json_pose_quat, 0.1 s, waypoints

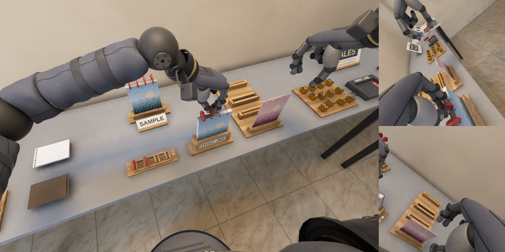R 429 -370 272, 1 0 -100, 99 16 0, 40, tips 15 19 125, 24 75 126, 6 74 125, -10 40 66, -21 39 60. L 441 -142 190, 1 -8 -100, -16 98 -8, 0, tips 15 -40 124, 24 -54 125, 7 -54 125, -10 -43 56, -22 -42 51. Base. Camera 123 -15 555, 59 -12 -80, -20 -98 0
{"right": {"position": [0.429, -0.370, 0.272], "rotation": [0.003, 0.647, 0.762, 0.001], "gripper": 0.040, "thumb": [0.015, 0.019, 0.125], "index": [0.024, 0.075, 0.126], "middle": [0.006, 0.074, 0.125], "ring": [-0.010, 0.040, 0.066], "little": [-0.021, 0.039, 0.060]}, "left": {"position": [0.441, -0.142, 0.190], "rotation": [0.004, -0.081, 0.996, -0.038], "gripper": 0.000, "thumb": [0.015, -0.040, 0.124], "index": [0.024, -0.054, 0.125], "middle": [0.007, -0.054, 0.125], "ring": [-0.010, -0.043, 0.056], "little": [-0.022, -0.042, 0.051]}, "base": [0.000, 0.000, 0.000]}

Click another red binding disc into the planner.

{"right": {"rotation": [0.001, 0.649, 0.761, 0.004], "thumb": [0.015, 0.020, 0.125], "middle": [0.006, 0.074, 0.126]}, "left": {"position": [0.441, -0.142, 0.185], "rotation": [0.003, -0.092, 0.995, -0.042], "thumb": [0.018, -0.063, 0.113], "index": [0.021, -0.041, 0.120], "middle": [0.005, -0.043, 0.119], "ring": [-0.011, -0.043, 0.055]}, "base": [-0.001, 0.000, 0.000]}
